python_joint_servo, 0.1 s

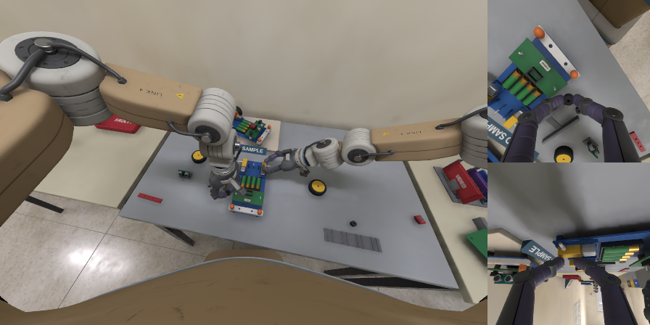R joints 85 33 -125 97 -6 -6 -7, 460 -86 855, 34 64 -69, -88 47 0, 14, tips 0 -15 146, 0 15 146. L joints 97 -2 -109 97 -71 4 140, 326 51 885, 0 0 -100, -66 75 0, 10, tips 0 13 145, 0 -13 146. Torso joints 518. Base. Head 0 54. Camera 92 -1 1378, 58 0 -81, 0 -100 0
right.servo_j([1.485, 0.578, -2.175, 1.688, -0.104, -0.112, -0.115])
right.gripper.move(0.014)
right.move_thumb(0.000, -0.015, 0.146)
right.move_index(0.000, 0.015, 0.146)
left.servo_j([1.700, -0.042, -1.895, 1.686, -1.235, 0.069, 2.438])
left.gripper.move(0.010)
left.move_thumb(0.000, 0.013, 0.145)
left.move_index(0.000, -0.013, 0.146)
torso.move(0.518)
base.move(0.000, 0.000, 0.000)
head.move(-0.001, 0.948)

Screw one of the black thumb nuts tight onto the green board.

right.servo_j([1.467, 0.568, -2.180, 1.667, -0.100, -0.110, -0.119])
right.move_thumb(0.000, -0.016, 0.146)
left.servo_j([1.672, -0.091, -1.878, 1.593, -1.249, 0.069, 2.648])
left.gripper.move(0.000)
left.move_thumb(0.000, -0.006, 0.136)
left.move_index(0.000, 0.015, 0.130)
torso.move(0.523)
head.move(0.001, 0.948)
